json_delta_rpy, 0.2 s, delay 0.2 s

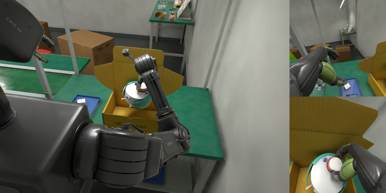R 559 -184 216, 15 29 -94, 88 -48 0, 44, tips 15 17 124, 23 74 125, 6 77 125, -10 43 56, -22 42 51. L 480 207 378, 40 -46 -79, -92 -20 -34, 72, tips 15 -3 125, 24 -90 126, 6 -91 125, -10 -40 66, -21 -39 60. Base. Camera -164 -284 716, 78 10 -62, 15 -99 4

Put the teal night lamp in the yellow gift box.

{"right": {"position": {"x": -1.3, "y": -1.4, "z": -6.0}, "grip": 0.30, "thumb": {"thumb_x": 0.9, "thumb_y": 0.9, "thumb_z": -0.9}}, "left": {"grip": 0.76}}
